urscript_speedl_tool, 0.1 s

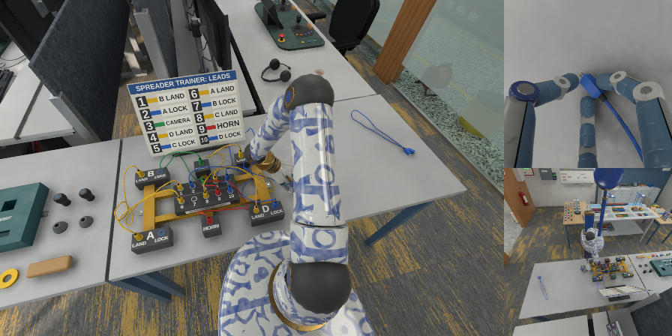R 186 765 475, 70 71 -1, -71 70 0, 24, tips 0 -20 146, 17 9 147, -17 9 147. Base. Camera 1584, 0 81 58, 100 0 0

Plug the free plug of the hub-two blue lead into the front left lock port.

speedl(in_tool([0.000, 0.000, 0.000, 0.00, 0.00, 0.00]), a=5)
rq_move(212)
set_thumb([0.000, 0.000, 0.000])
set_index([0.000, 0.000, 0.000])
set_middle([0.000, 0.000, 0.000])
set_base([0.000, 0.000, 0.00])
